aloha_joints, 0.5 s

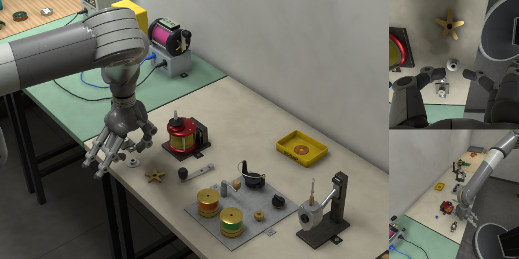R joints 55 74 52 110 110 -58 83, 535 -98 35, 0 0 -100, -94 34 0, 35, tips 0 -30 158, 30 123 158, 0 29 160, -30 125 157. Torso joints 896. Camera -539 -1030 1159, 67 45 -60, 53 -85 -4
[0.961, 1.296, 0.909, 1.912, 1.922, -1.015, 1.448, 0.23, 0.000, -0.030, 0.158, 0.030, 0.123, 0.158, 0.000, 0.029, 0.160, -0.030, 0.125, 0.157, 0.896]

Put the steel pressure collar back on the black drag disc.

[0.942, 1.342, 0.875, 1.880, 1.871, -0.989, 1.455, 0.17, 0.000, -0.029, 0.158, 0.030, 0.124, 0.158, 0.000, 0.023, 0.159, -0.030, 0.123, 0.158, 0.897]
